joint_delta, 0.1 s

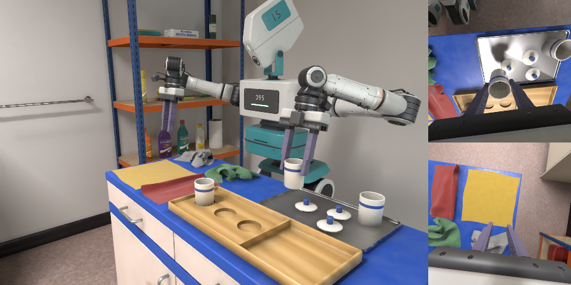R joints 109 40 -88 97 -82 97 -122, 497 -185 156, 17 0 -99, -1 -100 0, 40. L joints 102 81 -81 113 -89 96 -144, 426 407 118, 25 2 -97, -7 100 0, 57. Torso joints 216. Base. Camera 1114 934 404, -59 -77 -24, -79 61 -1

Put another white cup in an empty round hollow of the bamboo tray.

R500500500500501500500500 L535431448438492480507495 B500500500
